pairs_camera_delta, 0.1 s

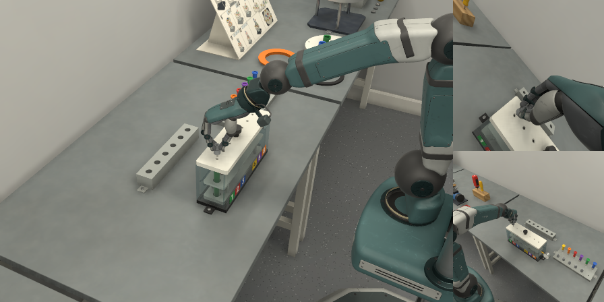R -22 -15 1236, -9 77 63, -98 -20 10, 4, tips 16 38 125, 24 56 125, 7 57 126. Base. Camera 938, 2 -79 -62

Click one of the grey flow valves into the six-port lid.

position x=+1 y=+2 z=+0 rotation rx=+1.9 ry=-1.7 rz=-0.2 grip=-4 thumb thumb_x=-1 thumb_y=+16 thumb_z=-6 index index_x=-2 index_y=-8 index_z=-3 middle middle_x=-1 middle_y=-9 middle_z=-4 | base forward=+0 left=+0 turn_left=+0.0
